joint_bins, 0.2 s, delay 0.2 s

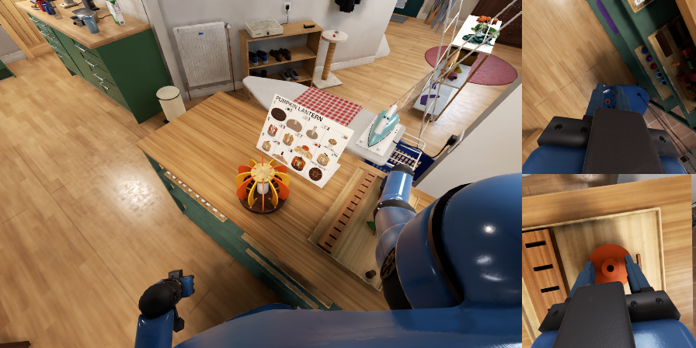R joints 54 39 34 -11 -54 6, 424 -741 895, 7 -37 -93, -82 -55 15, 56. L joints -10 -31 128 0 -74 0, 322 172 948, 37 -7 -93, -18 -98 0, 22. Torso joints 823. Base. Camera 101 -22 1741, 57 -18 -80, -30 -95 0

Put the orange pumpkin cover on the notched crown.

128 129 127 128 128 128 37 128 128 128 128 128 128 59 128 128 128 128
